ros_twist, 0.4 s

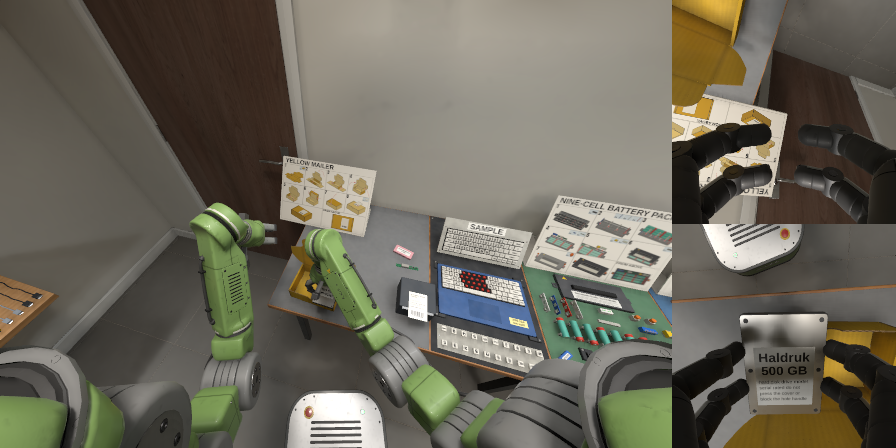R 437 25 113, -1 -1 -100, 31 95 -1, 64, tips 19 -39 146, 18 41 147, -18 40 146, -18 -40 146. L 529 229 288, 57 4 -82, -7 100 1, 19, tips 19 18 130, 18 -18 130, -18 -17 130, -18 17 130. Base. Camera 111 0 817, 66 -1 -75, -1 -100 0

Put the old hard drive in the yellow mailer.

right_twist: {linear: {x: 0.093, y: 0.111, z: -0.008}, angular: {x: -0.01, y: -0.01, z: -0.03}}
right_gripper: {position: 0.049}
right_thumb: {thumb_x: 0.000, thumb_y: 0.000, thumb_z: 0.000}
right_index: {index_x: 0.000, index_y: 0.000, index_z: 0.000}
right_middle: {middle_x: 0.000, middle_y: 0.000, middle_z: 0.000}
right_ring: {ring_x: 0.000, ring_y: 0.000, ring_z: 0.000}
left_twist: {linear: {x: 0.000, y: 0.002, z: -0.001}, angular: {x: 0.00, y: 0.00, z: 0.00}}
left_gripper: {position: 0.019}
left_thumb: {thumb_x: 0.000, thumb_y: 0.000, thumb_z: 0.000}
left_index: {index_x: 0.000, index_y: 0.000, index_z: 0.000}
left_middle: {middle_x: 0.000, middle_y: 0.000, middle_z: 0.000}
left_ring: {ring_x: 0.000, ring_y: 0.000, ring_z: 0.000}
cmd_vel: {linear: {x: 0.000, y: 0.000}, angular: {z: 0.000}}
